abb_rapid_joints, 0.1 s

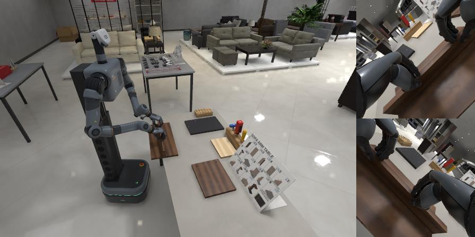R joints -11 27 -44 103 -7 -33 26, 419 -82 812, 13 7 -99, 87 47 15, 7, tips 16 33 124, 24 55 123, 6 58 124, -14 61 121. L joints 0 36 -67 102 -35 -58 89, 382 77 812, 15 -1 -99, -99 0 -15, 7, tips 17 -33 124, 24 -56 123, 6 -58 123, -14 -60 121. Torso joints 799. Base. Camera 631 -1261 1799, -4 83 -56, 100 4 -1
T_ROB_R: MoveAbsJ [-11.2,26.8,-43.6,102.8,-7.3,-33.3,26.2], vmax, fine, tool0;
T_ROB_R: g_MoveTo 7.3;
T_ROB_R: Set_thumb [16.4,32.8,124.0];
T_ROB_R: Set_index [24.3,55.4,123.1];
T_ROB_R: Set_middle [5.6,57.8,123.6];
T_ROB_R: Set_ring [-13.8,60.8,121.4];
T_ROB_L: MoveAbsJ [-0.2,36.4,-67.0,102.5,-35.1,-57.8,89.4], vmax, fine, tool0;
T_ROB_L: g_MoveTo 7.3;
T_ROB_L: Set_thumb [16.8,-33.2,123.6];
T_ROB_L: Set_index [24.4,-56.3,123.4];
T_ROB_L: Set_middle [5.6,-57.6,123.2];
T_ROB_L: Set_ring [-13.8,-60.5,120.8];
Set_torso [799.4];
Set_base [0.0,0.0,0.0];

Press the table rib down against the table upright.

T_ROB_R: MoveAbsJ [-10.0,26.0,-43.8,100.2,-6.6,-33.4,26.1], vmax, fine, tool0;
T_ROB_R: g_MoveTo 15.5;
T_ROB_R: Set_thumb [16.6,32.6,123.5];
T_ROB_R: Set_index [25.3,67.3,127.0];
T_ROB_R: Set_middle [5.6,64.2,126.5];
T_ROB_R: Set_ring [-13.7,61.0,121.4];
T_ROB_L: MoveAbsJ [0.6,35.4,-67.0,100.3,-33.7,-57.0,88.9], vmax, fine, tool0;
T_ROB_L: g_MoveTo 14.8;
T_ROB_L: Set_thumb [17.1,-33.2,123.4];
T_ROB_L: Set_index [25.4,-65.8,126.3];
T_ROB_L: Set_middle [5.6,-63.9,126.0];
T_ROB_L: Set_ring [-14.1,-60.4,120.8];
Set_torso [797.0];
Set_base [0.1,0.0,0.0];
